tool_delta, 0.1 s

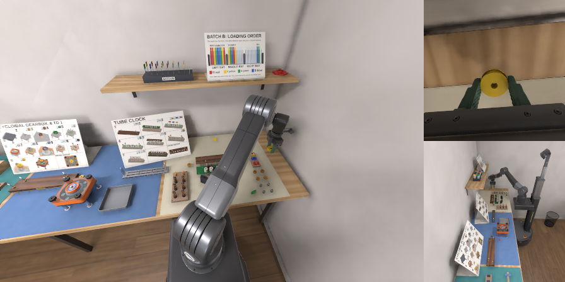R 396 672 682, 0 100 0, 14 0 -99, 44. Base. Head -9 41. Camera 723, 0 66 75, 100 0 0

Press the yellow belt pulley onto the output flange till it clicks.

R471506469500500494490
